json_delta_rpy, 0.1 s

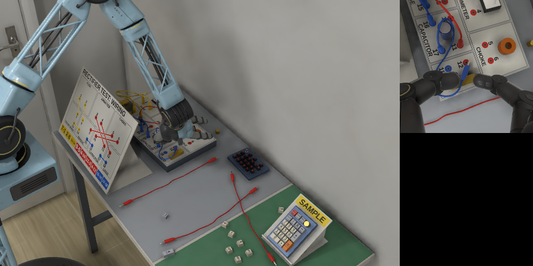R 640 -74 111, 28 44 -85, 91 -40 10, 19, tips 0 -22 157, 30 125 157, 0 20 160, -30 125 157. Base. Camera -204 -1207 1358, 49 58 -65, 76 -64 1

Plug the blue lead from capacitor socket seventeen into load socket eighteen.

{"arm": {"position": {"x": 1.1, "y": 1.6, "z": -6.4}, "rotation": {"roll": -1.5, "pitch": 0.1, "yaw": -3.6}, "grip": 0.13}}
